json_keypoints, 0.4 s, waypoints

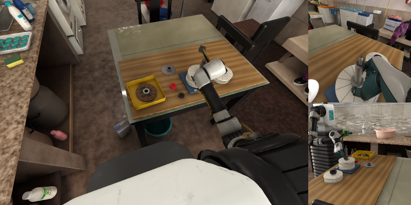R 510 -460 110, 47 16 -87, 32 -95 0, 25, tips 15 18 124, 15 71 125, 7 45 63, -10 42 56, -22 42 51. Base. Camera 69 -26 670, 48 -16 -86, -31 -95 1
{"arm": {"points": [453.6, -479.7, 214.0, 503.3, -439.1, 110.1, 517.6, -481.8, 110.0], "thumb": [15.2, 18.0, 124.3], "index": [14.7, 71.3, 125.4], "middle": [6.7, 44.7, 62.9], "ring": [-10.4, 42.2, 56.2], "little": [-21.7, 41.6, 50.7]}, "base": [0.0, 0.0, 0.000]}

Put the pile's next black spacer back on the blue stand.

{"arm": {"points": [414.5, -520.2, 234.7, 459.4, -465.6, 130.8, 483.2, -536.4, 130.7], "thumb": [15.2, -1.4, 124.3], "index": [14.7, 94.3, 125.3], "middle": [6.2, 43.6, 72.7], "ring": [-10.2, 40.4, 62.2], "little": [-21.3, 39.4, 55.9]}, "base": [0.1, 0.4, 0.000]}
